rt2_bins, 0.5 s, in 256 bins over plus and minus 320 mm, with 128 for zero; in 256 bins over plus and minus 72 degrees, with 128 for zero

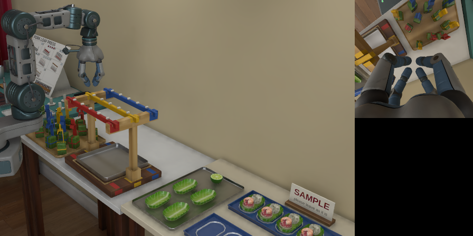R 477 189 290, 0 -1 -100, 75 66 -1, 22, tips 0 -21 157, 20 0 157, 0 20 157, -20 0 157. Base. Camera 234 -1571 879, 31 87 -39, 95 -32 3

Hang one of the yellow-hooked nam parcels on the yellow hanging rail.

0 128 139 100 128 128 116 218 128 128 128 128 128 128 128 128 128 128 128 128 128 128 128
